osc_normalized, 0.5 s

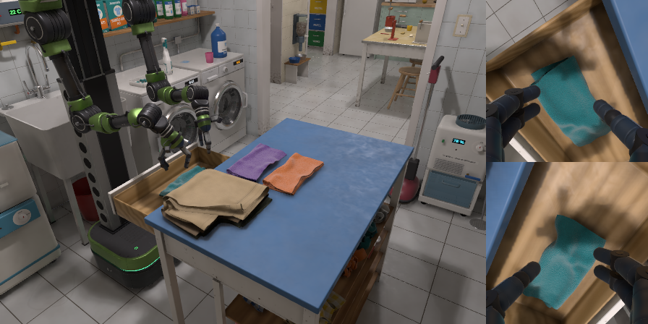R 544 -105 902, 0 1 -100, -81 -59 0, 62, tips 0 -40 146, 12 39 147, -12 39 147. L 542 89 902, 1 0 -100, 81 -59 1, 62, tips 0 40 146, 12 -39 147, -12 -39 147. Base. Camera 1497 -953 1638, -51 70 -51, 82 57 -3

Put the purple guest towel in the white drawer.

[0.113, 0.042, 0.232, 0.001, 0.000, -0.031, -0.13, 0.000, -0.034, 0.000, 0.000, 0.028, 0.000, 0.000, 0.029, 0.000, 0.116, 0.038, 0.232, 0.000, 0.001, 0.030, -0.13, 0.000, 0.029, 0.000, 0.000, -0.029, 0.000, 0.000, -0.032, 0.000, 0.000, 0.000, 0.000]
